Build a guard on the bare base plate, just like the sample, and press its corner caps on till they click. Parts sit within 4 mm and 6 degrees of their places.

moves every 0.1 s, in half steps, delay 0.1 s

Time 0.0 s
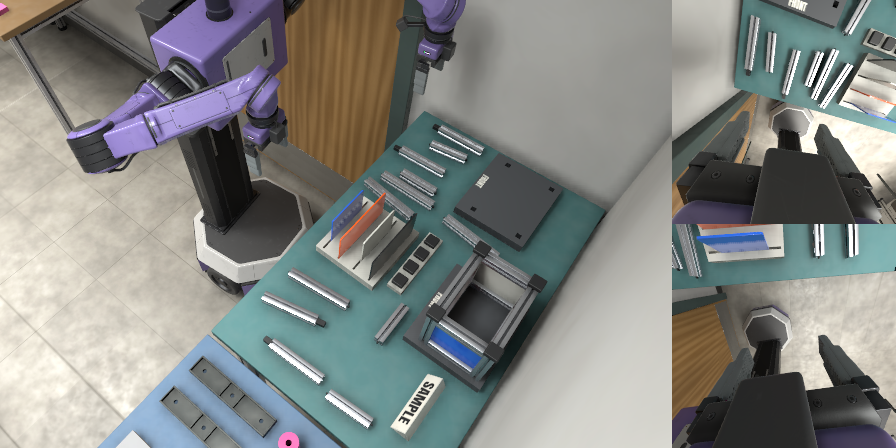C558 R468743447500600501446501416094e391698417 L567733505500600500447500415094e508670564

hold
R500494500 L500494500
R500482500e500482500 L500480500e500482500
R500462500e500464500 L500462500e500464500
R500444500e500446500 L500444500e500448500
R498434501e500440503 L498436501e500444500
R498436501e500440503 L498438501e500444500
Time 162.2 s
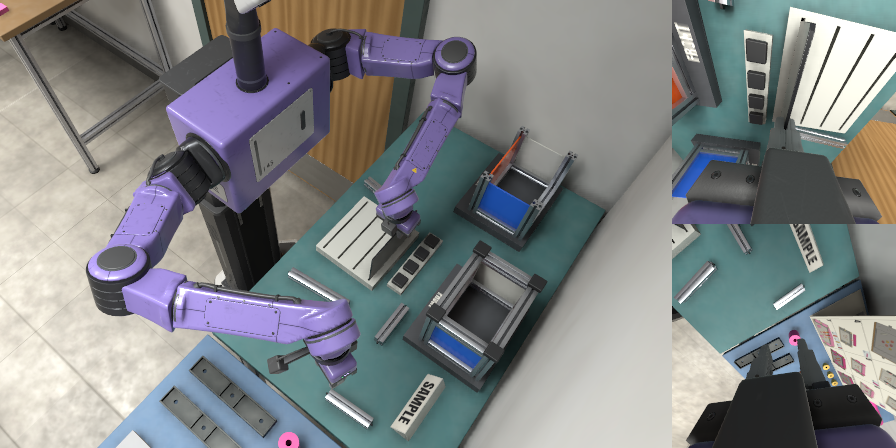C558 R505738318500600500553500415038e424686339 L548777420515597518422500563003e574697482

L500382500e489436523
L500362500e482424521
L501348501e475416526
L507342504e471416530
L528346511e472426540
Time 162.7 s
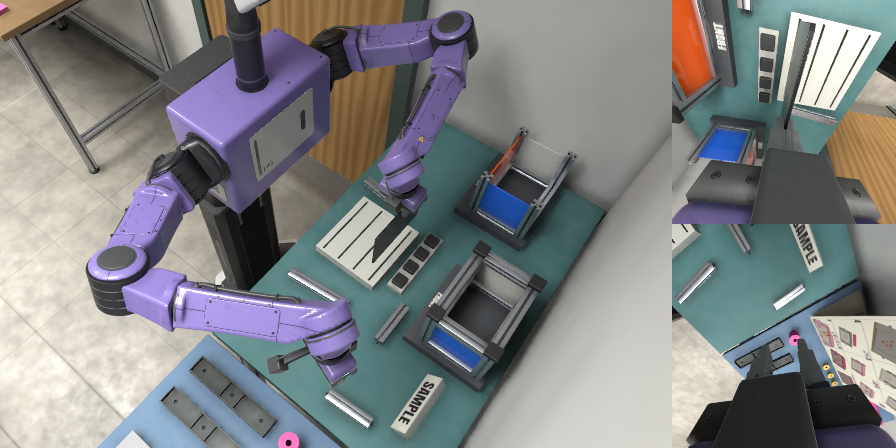C558 R505738318500600500553500415038e424686339 L549750420516597518423501563003e570682487

L554356519e478442548
L591386530e492468560
L619420541500498500500e505494564
L642456549e515516565
L654480551e519530558
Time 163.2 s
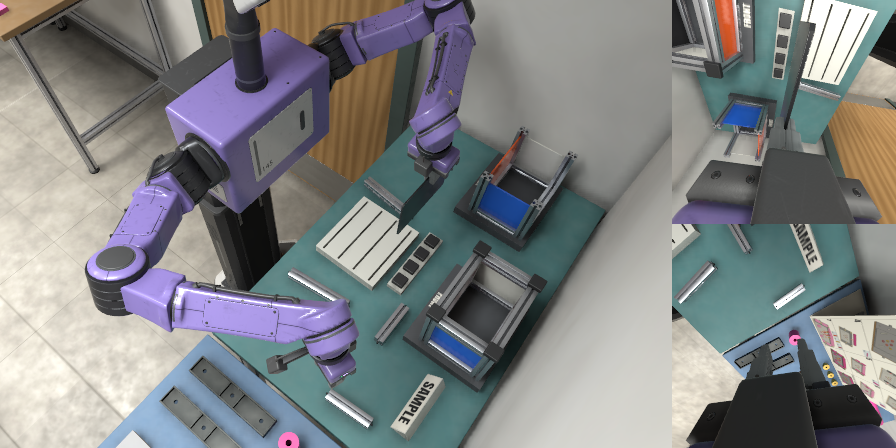C558 R505738318501600500553500415038e424686339 L567728426515597518422500563003e569676499

L658492553e521538551
L656498554e519540541
L656500554501498499500e516538532
L656502554e516540521
L656502554
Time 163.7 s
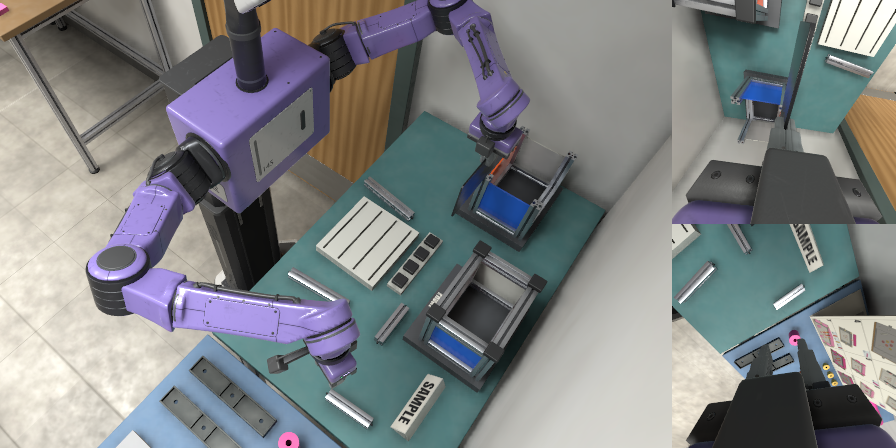C558 R505738318501600500553500415038e424686339 L599727436514597518422500562003e573684508

L658502556
L656502554
L656502554e512534473
L655506553
L651514551
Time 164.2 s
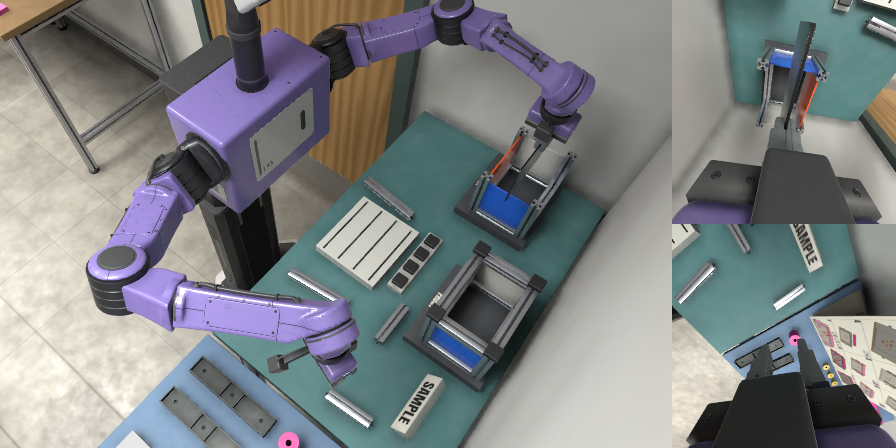C558 R505738318501600500553500415038e424686339 L631727447514597518421500562003e575691504

L629534548
L601550537
L561558523
L531554511
L511538505
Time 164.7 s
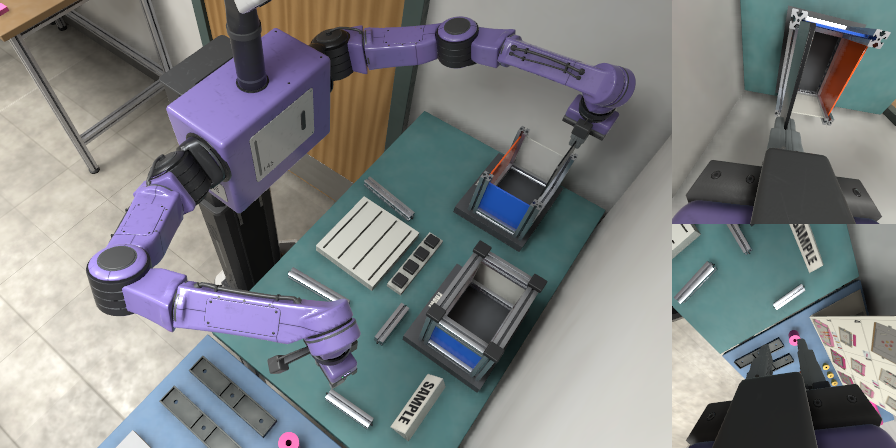C558 R505738318500600500553500415038e424686339 L650735454514597519421500562003e576696495

L503520503
hold
hold
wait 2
L499502499
L499504499500498500500
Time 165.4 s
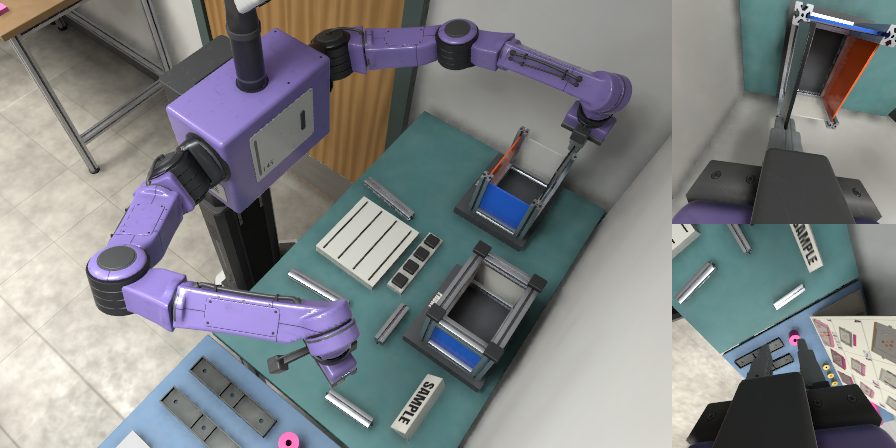C558 R505738318500600500553500415038e424686339 L651738454515597519422500562003e577698495

hold
L499504499
L500506500
L500510500
L500512500
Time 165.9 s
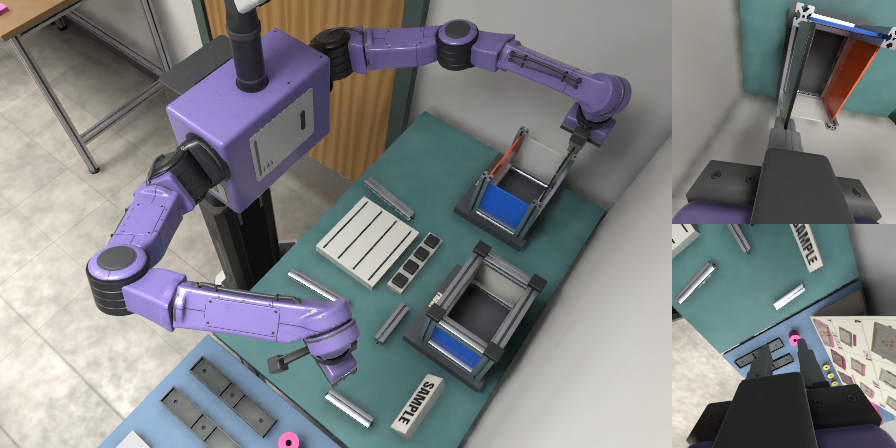C558 R505738318500600500553500415038e424686339 L651740454515597519421500561003e577698495

L500512500
L500512500
L500512500
hold
hold
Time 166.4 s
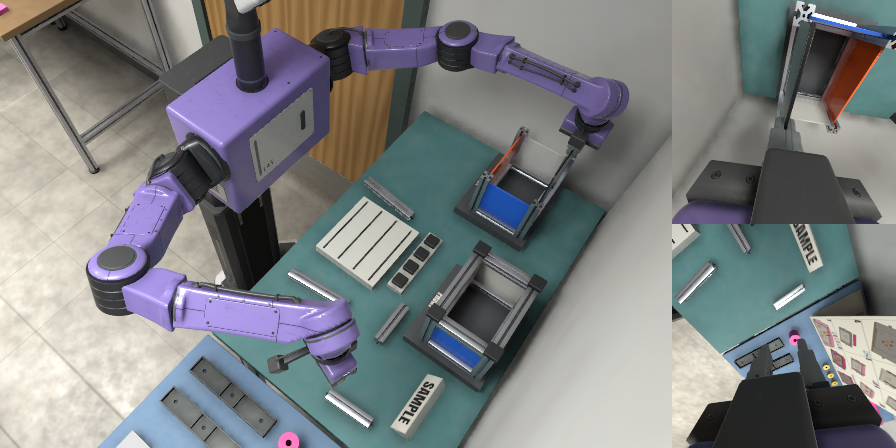C558 R505738318500600500553500415038e424686339 L651743454515597519421500561003e577699496

hold
hold
L499520501e506516503
L499542501
L500566500
L500576500
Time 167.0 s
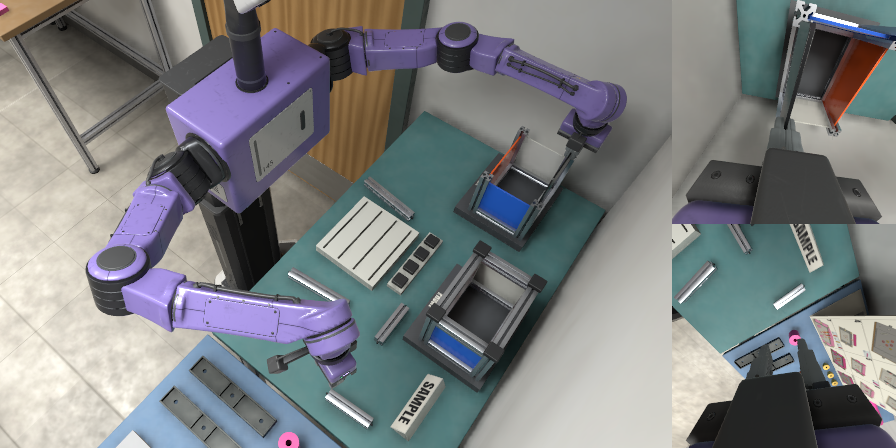C558 R505738318500600500553500415038e424686339 L651747454515597519421500561003e578702497

L500582500
L499584499
L500584500
L497582500
L499570501
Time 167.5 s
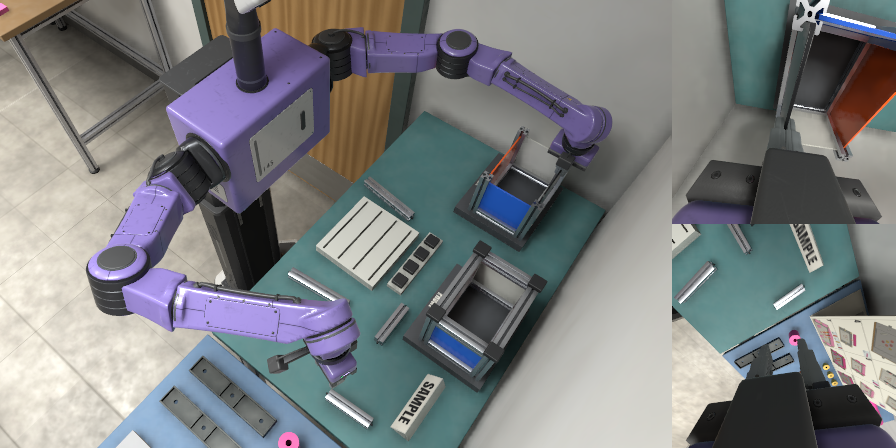C558 R505738318500600500553500415038e424686339 L651764454515597519421500561003e578708498

Re500498500 L499556501500500500500e501528499
L500534500
hold
hold
L500500500
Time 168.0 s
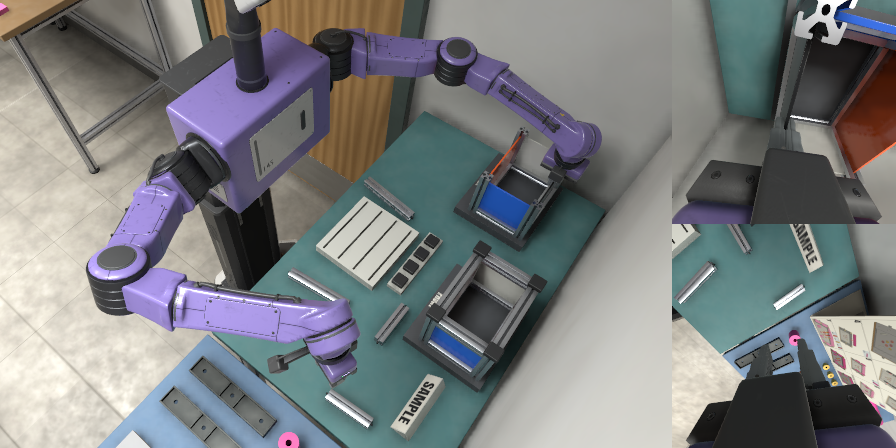C558 R505738318500600500553500415038e424686339 L651773454515597519421500561003e578712497

hold
hold
L500500500500500500514
hold
hold
hold
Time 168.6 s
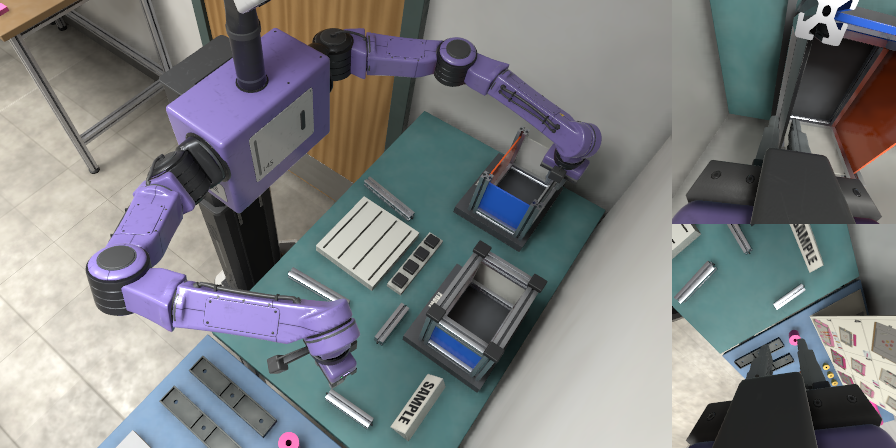C558 R505738318500600500553500415038e424686339 L651773454515597519421500561017e578712497

L500488500
L500468500
L500438500
L500412500
L499394501
L499386501e497456492
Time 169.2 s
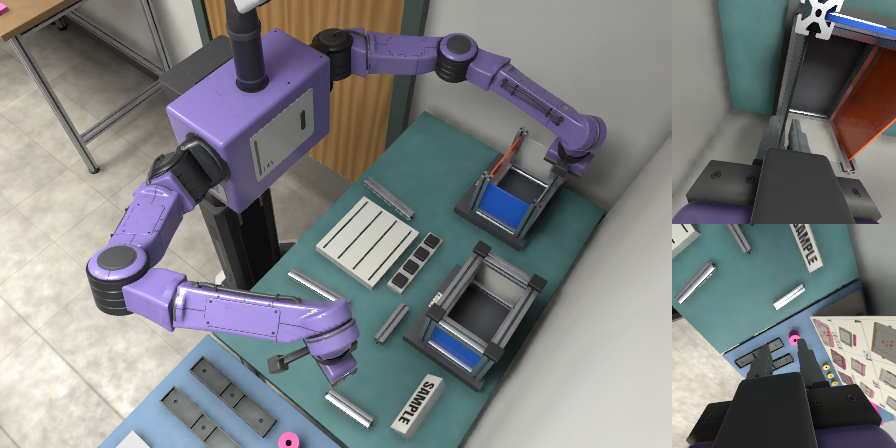C558 R505738318500600500553500415038e424686339 L651763454515597519421500561017e578706498

L499384501e496460487
L500386500
L500398500500500500534
L500418500
L500444500
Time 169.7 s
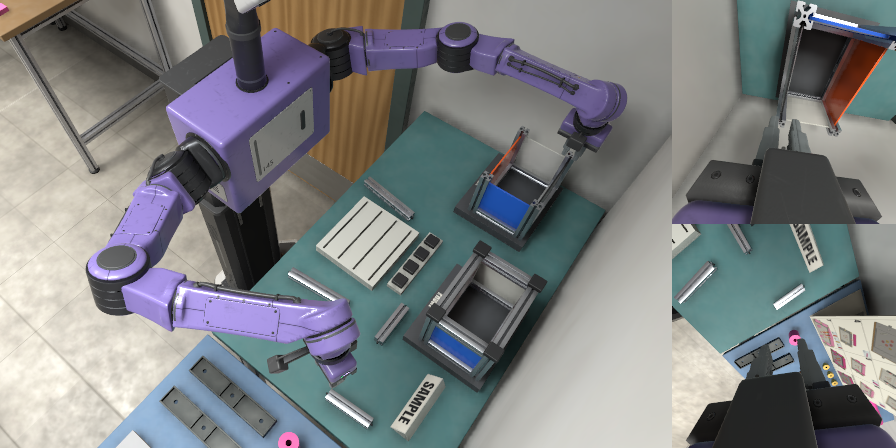C558 R505738318500600500553500415038e424686339 L651740454515597519421500561041e577698495

L500470500
L500488500
hold
hold
hold
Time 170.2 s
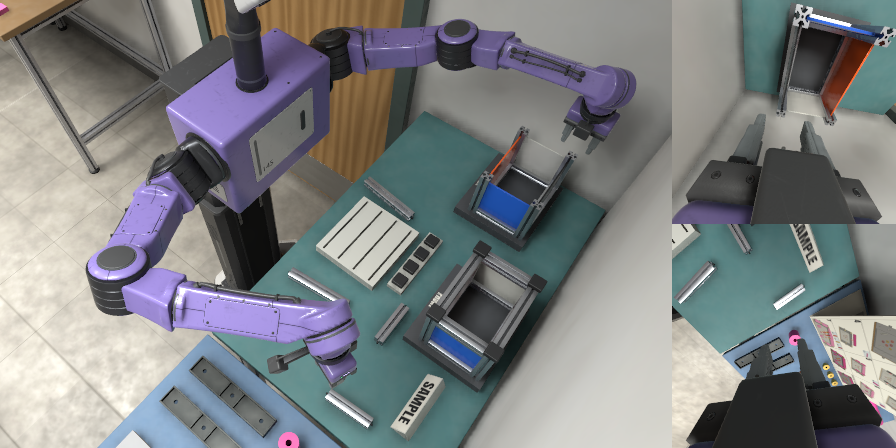C558 R505738318500600500553500415038e424686339 L651735454515597519421500561051e576696493

hold
L499500499
L496500490500498497500
L491498475498496493500
L482498452496492490500
L472500431493486485500
L456508413490482482500e496482499
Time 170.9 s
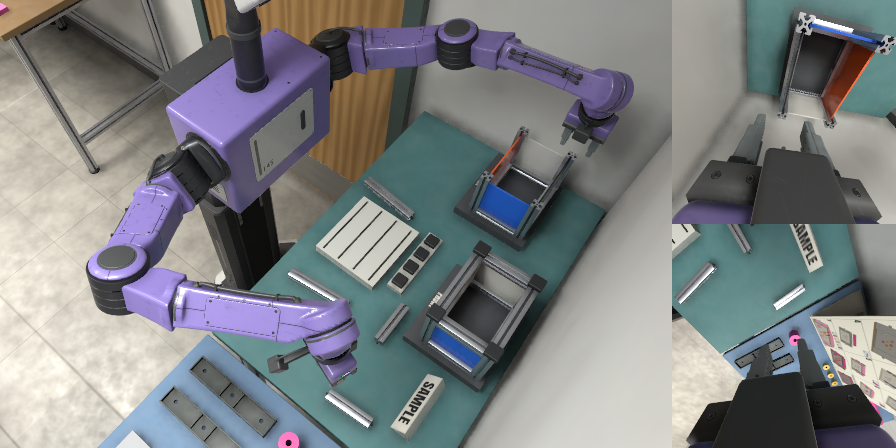C558 R505738318500600500553500415038e424686339 L649735449518597518419504559051e576696493

L441518400486478480500e494476503
L422536397483476483500e492470503
L402554400480472486500e492466503
L381574413480468492500e490464504
L362596433480462497500e487462507
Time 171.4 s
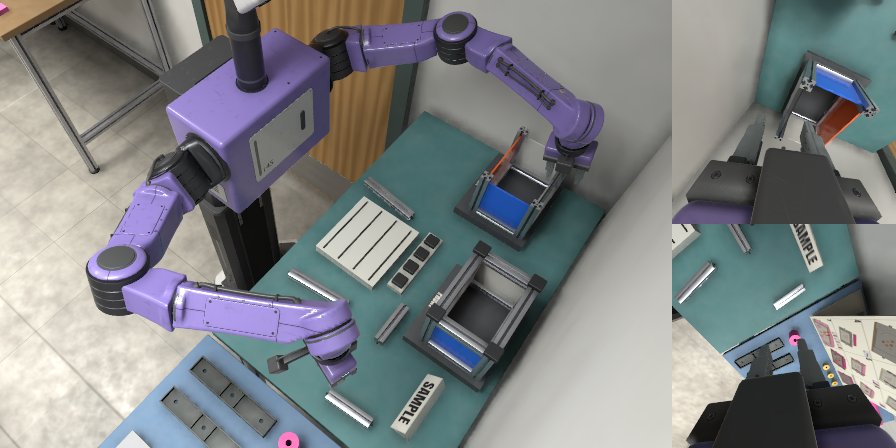C558 R505738318500600500553500415038e424686339 L635741429528595512412521543051e575690494

L344616460482456505500e487464510
L332630493483450512500e486462512
L324636527486442517500e485460513
L318636561490436521500e483460514
L317630590495432526500e483462517
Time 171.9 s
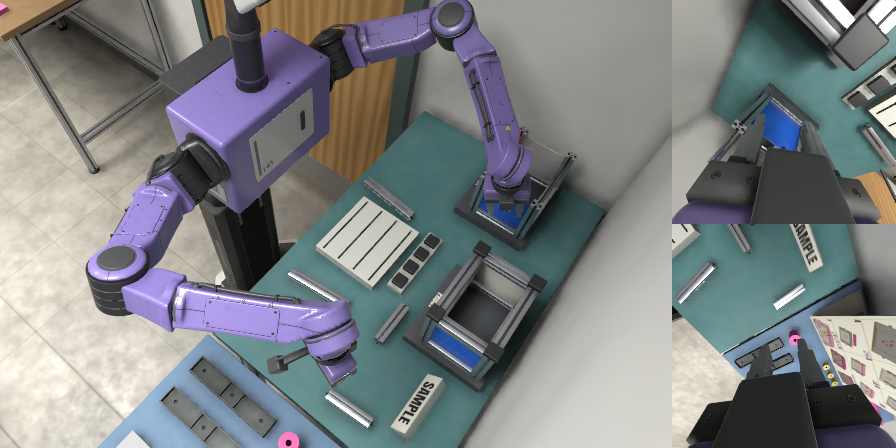C558 R505738318500600500553500415038e424686339 L602766424521597509403521509051e572681496

L319616612502428527500e483464517
L326598624506426528500e485468516
L335578627510428527500e485470516
L350560622513432524500
L367542611513438521500
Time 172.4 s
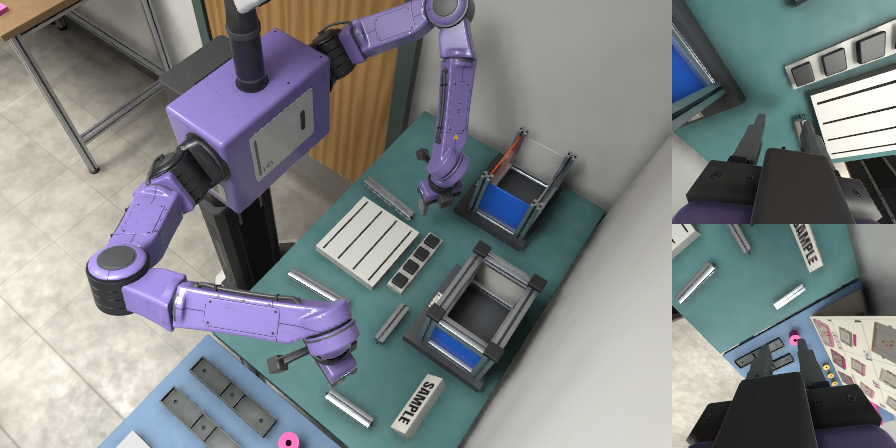C558 R505738318500600500553500415038e424686339 L566788447498599515409504460051e568674499

L390526594513446518500
L412516573512456514500
L438508549509470508500
L464504529506482506500
hold
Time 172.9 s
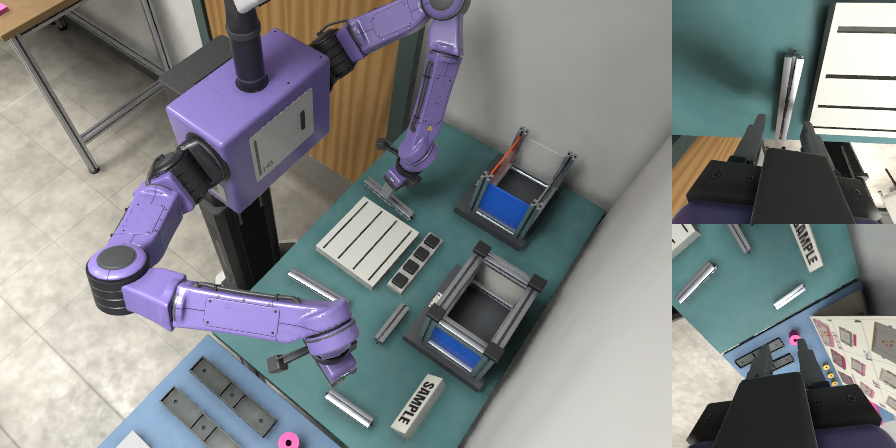C558 R505738318500600500553500415038e424686339 L546793463482596519427500432051e566671500

hold
hold
hold
L501518501
L501536501
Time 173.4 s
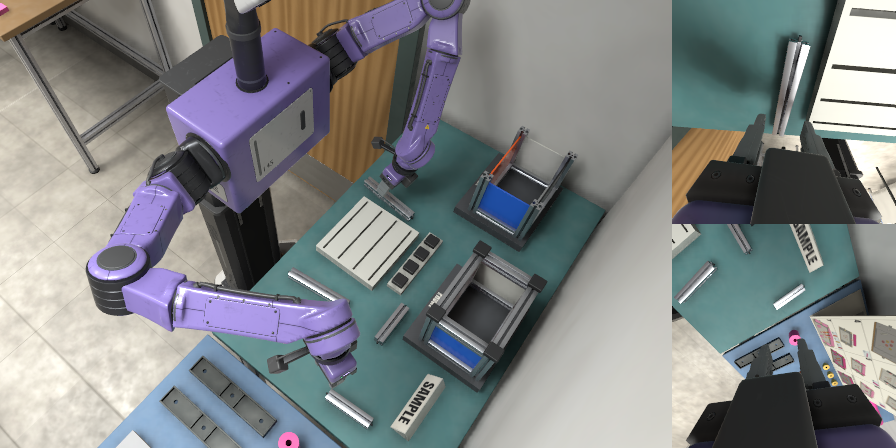C558 R505738318500600500553500415038e424686339 L545793464481596520428500430051e566672500

L501554504
L500560503500502500500e521540464
L501558501
L500548500
L500532500
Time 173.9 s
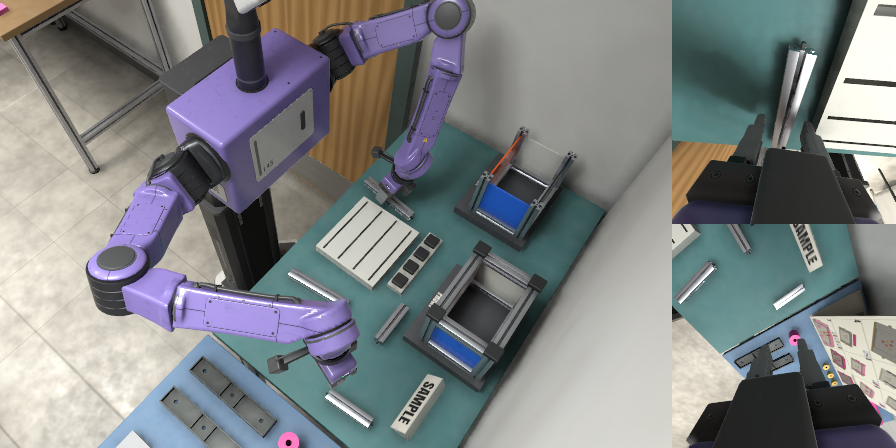C558 R505738318500600500553500415038e424686339 L545804464481596520428500431051e570679493

hold
hold
hold
hold
L500500500500500500460
L500500500500500500460
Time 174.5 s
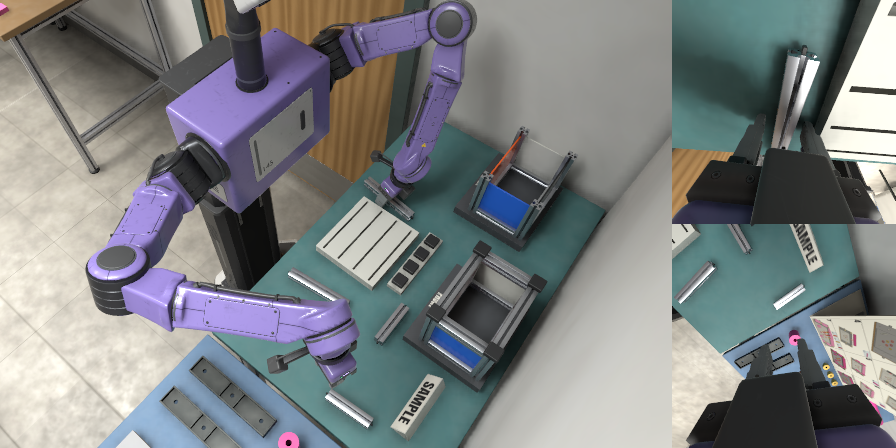C558 R505738318500600500553500415038e424686339 L545806465481596520428500431039e571680492

L500500500500500500461
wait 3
L500476500
L503452500
L511426500499496499500
L524410504499492499500e474448578
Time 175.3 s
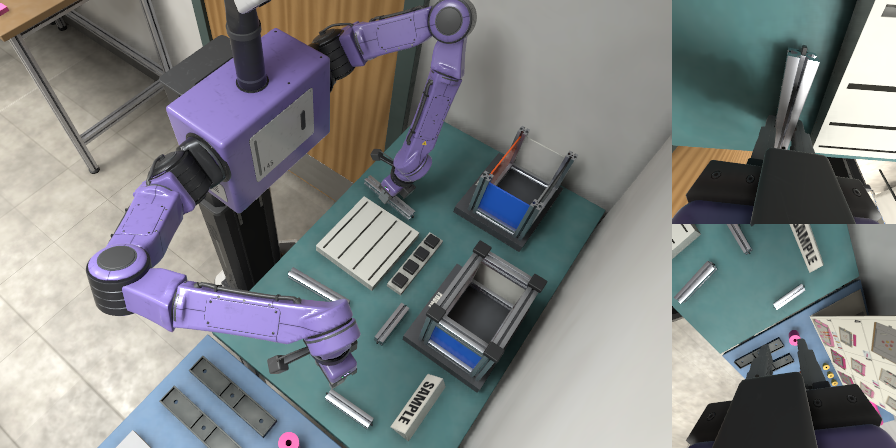C558 R505738318500600500553500415038e424686339 L545802464481596520428500431025e569676496

L558404506499474496500e469450601
L592404509498454493500e465458608
L616412510497432492500e462464600
L623420508497416489500e460470581
L626426508496408490500
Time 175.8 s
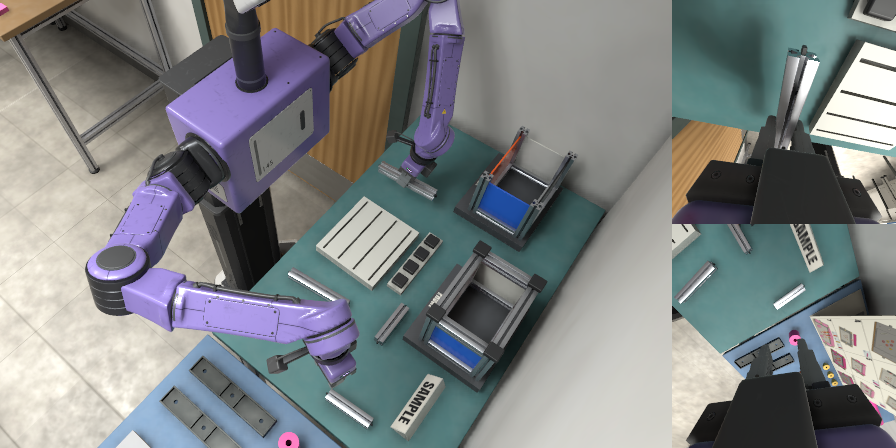C558 R505738318500600500553500415038e424686339 L561783466480597512450501413025e561667516

L625428507496404493500
L626428508496402496500e475484534
L625430507496402499500e482488521
L625430509496404501500e489492511
L625432509496404504500e494496500
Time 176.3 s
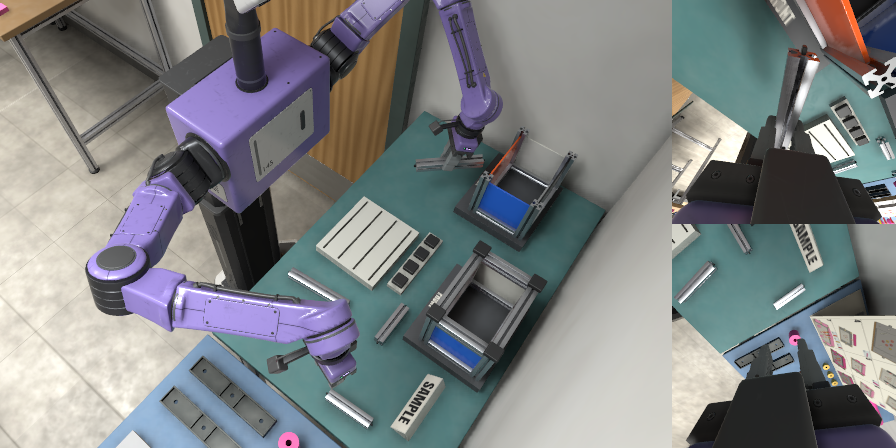C558 R505738318501600500553500415038e424686339 L584770467481598497511499401025e557664523

L626432508494406509500e504502493
L626436508495408511500e514508483
L619456507496426510500e525518477
L605482510496446507500
L571514507497470503500
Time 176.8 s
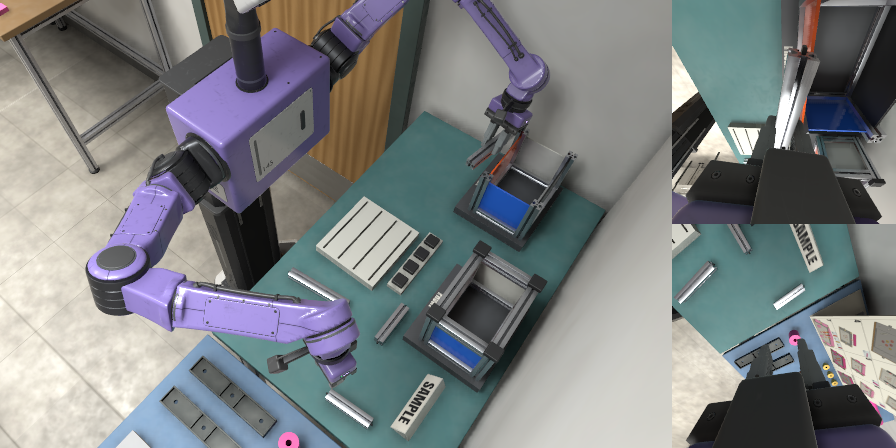C558 R505738318501600500553500415038e424686339 L612756469482596481573500431025e560666520

L538532504
L511530500
hold
L497504500
hold
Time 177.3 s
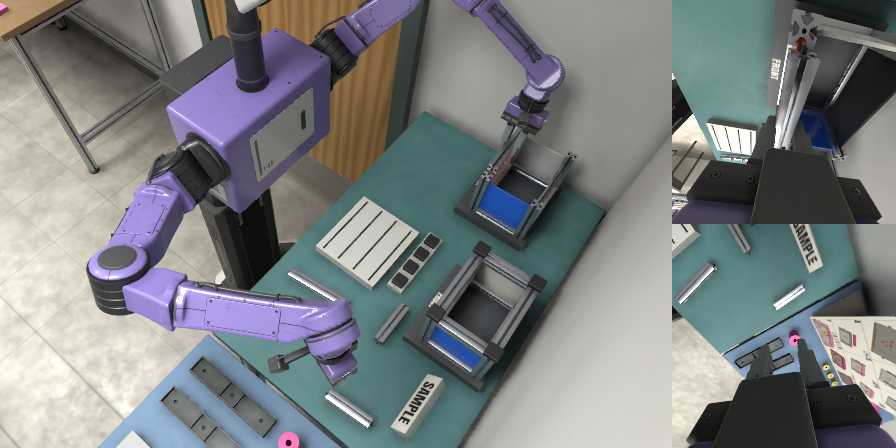C558 R505738318500600500553500415038e424686339 L619761470483596478579500438025e563670519

hold
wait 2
L499502501501500501500
hold
L499504501
L499506501
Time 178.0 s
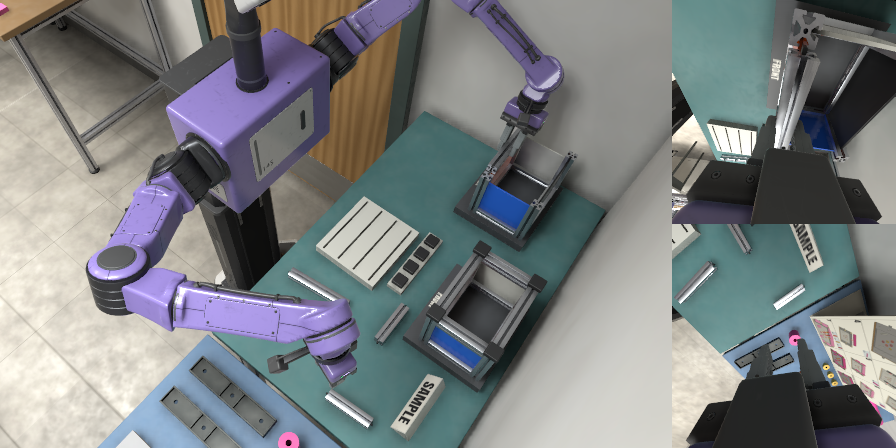C558 R505738318500600500553500415038e424686339 L619761470483596478579500438025e563670519

L499510501
L499512501
L499512501
L500512500
L500512500
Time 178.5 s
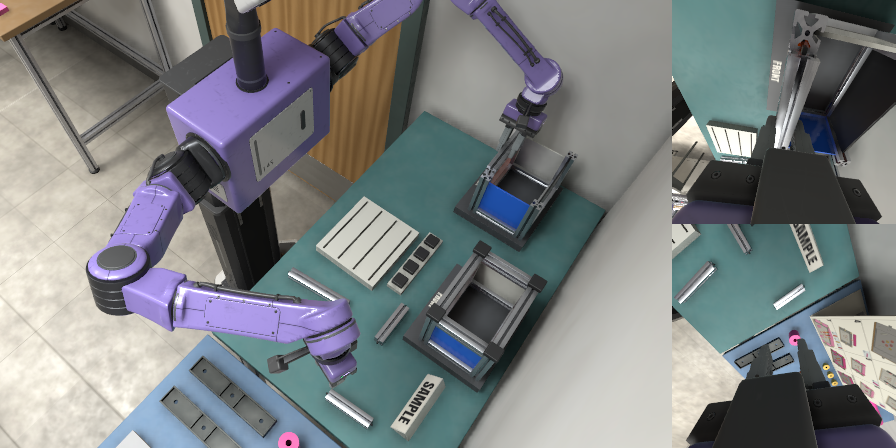C558 R505738318500600500553500415038e424686339 L619763470483596479579500438025e564671518

L500514500
L500514500
L499514501
L499512501
L499512501
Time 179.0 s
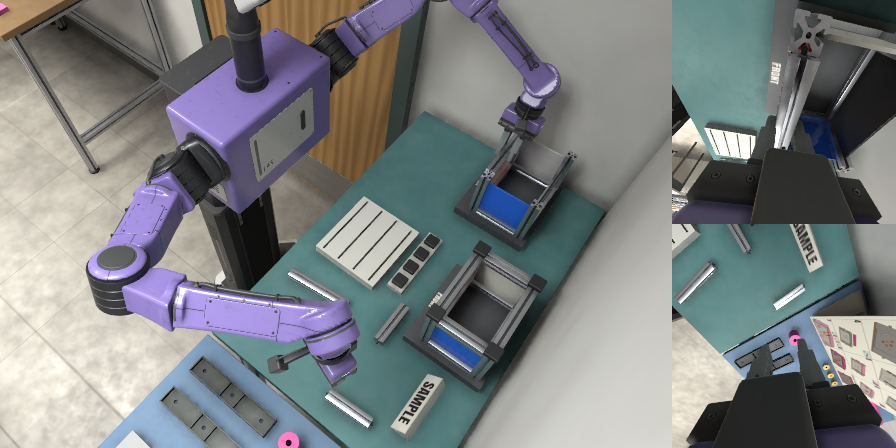C558 R505738318500600500553500415038e424686339 L619767470483596479579500438025e565672518

L500512500
L500510500
L500506500
hold
hold
